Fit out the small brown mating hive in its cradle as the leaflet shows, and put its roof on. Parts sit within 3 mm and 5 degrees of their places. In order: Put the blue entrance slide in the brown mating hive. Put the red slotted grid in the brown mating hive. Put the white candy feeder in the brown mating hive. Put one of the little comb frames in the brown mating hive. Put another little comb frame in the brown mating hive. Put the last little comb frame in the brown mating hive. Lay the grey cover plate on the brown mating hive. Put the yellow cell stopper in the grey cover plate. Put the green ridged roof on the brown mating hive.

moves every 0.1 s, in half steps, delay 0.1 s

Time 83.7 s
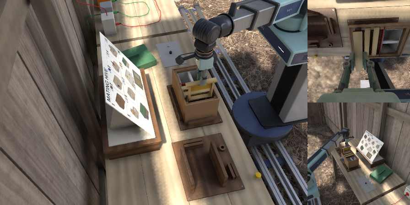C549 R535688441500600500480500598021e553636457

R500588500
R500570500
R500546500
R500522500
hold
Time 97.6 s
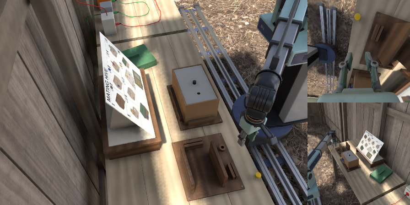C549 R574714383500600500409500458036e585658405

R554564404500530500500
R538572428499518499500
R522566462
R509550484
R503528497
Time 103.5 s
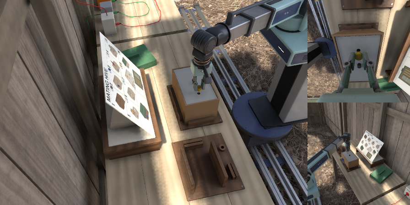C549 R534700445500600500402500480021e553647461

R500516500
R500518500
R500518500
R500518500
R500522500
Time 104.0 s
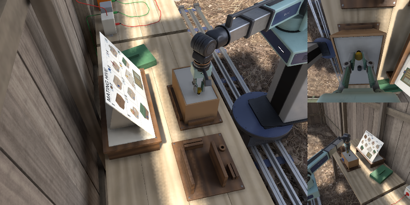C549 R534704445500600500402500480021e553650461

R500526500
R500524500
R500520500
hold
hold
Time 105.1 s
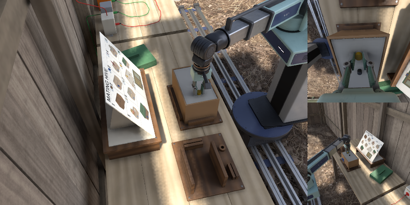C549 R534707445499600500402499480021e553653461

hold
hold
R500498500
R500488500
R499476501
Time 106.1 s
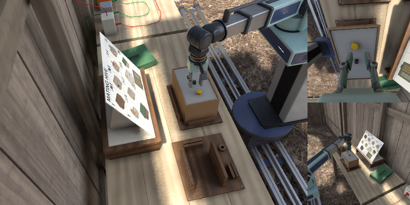C549 R529698451499600500401499483034e550646465

R406506602500532500500
R405512604500540500500
R406514602500546500500
R408516601500548500500
R411516601503550500500
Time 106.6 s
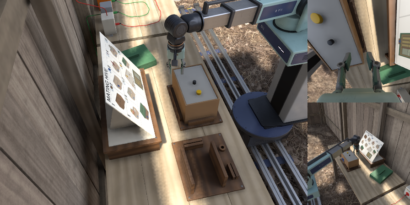C549 R509700473500600500401500510044e533646483

R409516600503550500500
R409514600501550501500
R409514600500550500500
R409514600500550500500
R409514600500550500500
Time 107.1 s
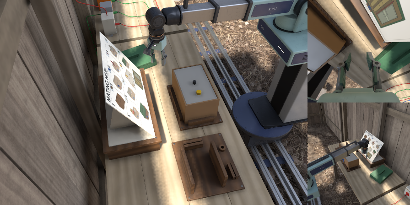C549 R489703495500600500412500547044e514649501

R409514600501550501500
R411514601501550501500
R411514601501550501500
R408514601500546500500
R406516602500542500500
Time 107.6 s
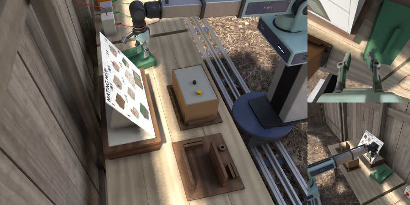C549 R469706517500600500436500577044e495652520

R405522604500534500500
R409532600501528501500
R427548581501518501500
R450560555501510501500
R474558528
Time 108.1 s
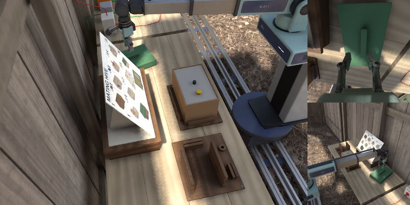C549 R450713538500600500455500589044e476657539

R489546512
R497526503500500500500
hold
hold
R501500499
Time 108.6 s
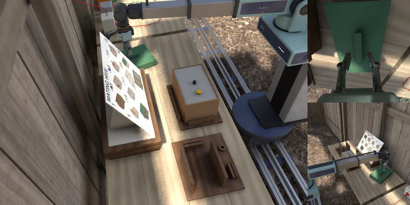C549 R448721541500600500455500590044e472665542

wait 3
R500512500
R501526501
R501544501
R501552501
R500548500
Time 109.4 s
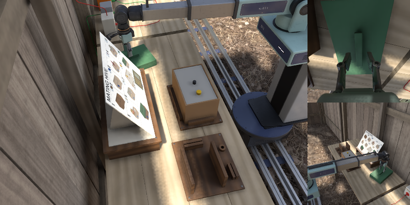C549 R448725541500600500455500589044e473668542

R500536500
R500518500
hold
hold
R500500500500500500469
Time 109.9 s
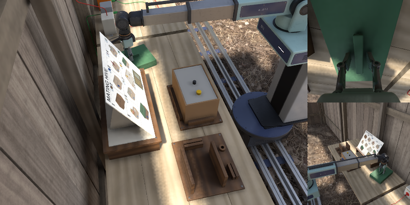C549 R448732541500600500455500589044e473674542

hold
hold
hold
hold
hold
hold
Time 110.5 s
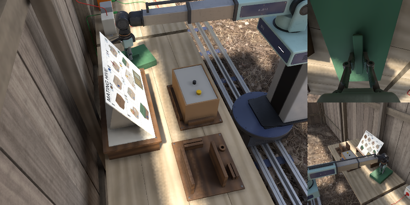C549 R448732541500600500455500589021e473674542

hold
R500488500
R501474501
R507444505
R516418509500496500500
R536394516500490500500
R554380521500484500500
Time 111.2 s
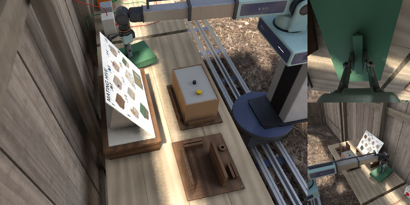C549 R449724541500600500455500589021e474667543

R568374519500476500500
R579376513500470500500
R584386498500464500500
R586396482500460500500
R587408460500456500500
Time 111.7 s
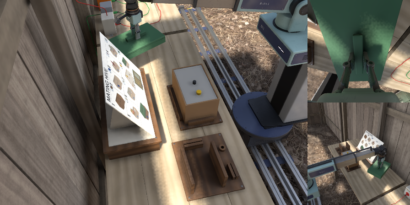C549 R463697545500600500439500579021e488644546

R590420439500456500500
R590438417501454499500
R588454403501454499500
R581472390500454500500
R579486384499454499500
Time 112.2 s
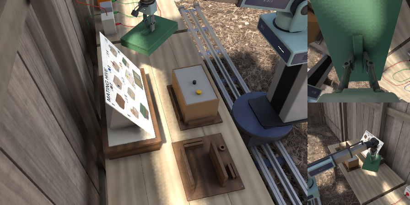C549 R483681531499600501416499554021e507630533

R576498381499454499500
R573504381499454499500
R575506380500456500500
R576508381500456500500
R578508380500456500500
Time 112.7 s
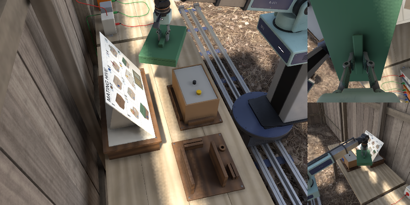C549 R500680505500600500402500522021e523629511

R579506381499456499500
R582506381499460499500
R583508383499464499500
R584516384499472499500
R581526390499478499500
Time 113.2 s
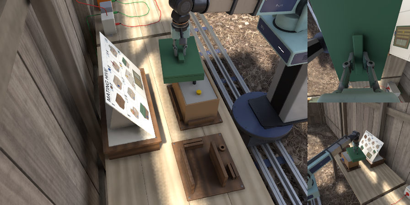C549 R518681478500600501401500490021e539631489

R566542414
R546556443499494501500
R523554472
R509542489
R501522499
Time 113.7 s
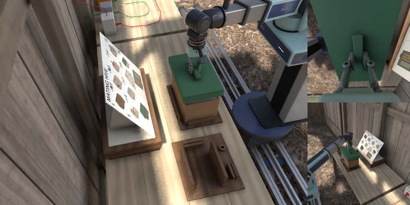C549 R531691461499600500402500480021e551639475

R499510501
hold
hold
hold
R500508500
R500516500
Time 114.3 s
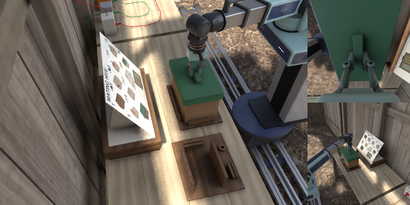C549 R531694461499600500402499480021e551642475

R500522500
R500522500
R500522500
R500518500
R500512500
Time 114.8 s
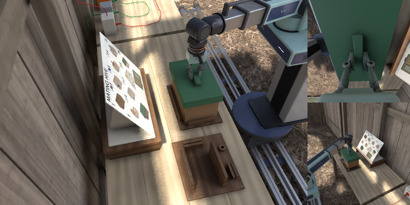C549 R531698461499600500402499480021e551645475

hold
hold
hold
R500502500500500500519
hold
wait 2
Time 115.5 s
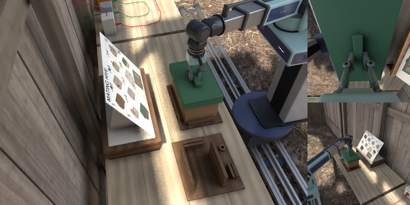C549 R531699461500600500402500480022e551647475

hold
hold
R500492500
R500480500
R504458502500500500540
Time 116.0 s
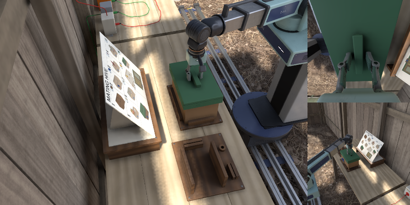C549 R531699461500600500402500480041e551647475

R513430502500500500540
R527412506500500500540
R543408510500500500538
R549422510
R543444510
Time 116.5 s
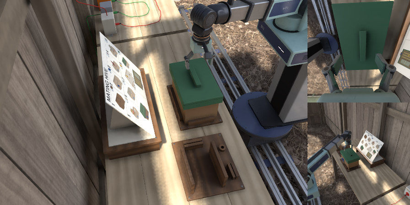C549 R536683462499600500402499480095e555634476

R528466504
hold
hold
hold
hold
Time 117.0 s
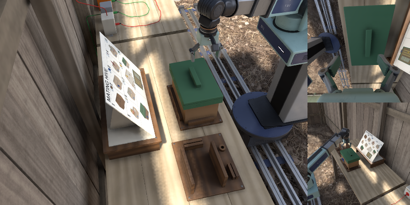C549 R541677463499600500402499480096e560628477

hold
hold
hold
hold
hold
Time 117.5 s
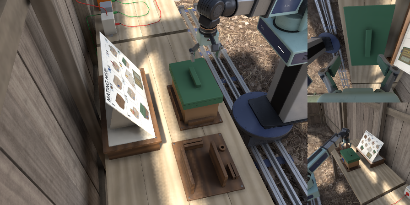C549 R540677463500600500402500480096e560628477

hold
hold
hold
hold
hold
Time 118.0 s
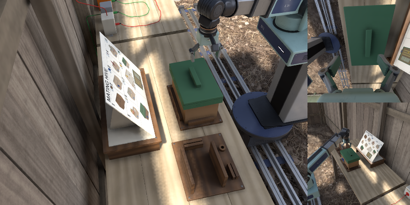C549 R540677463500600500402500480096e560628477

done
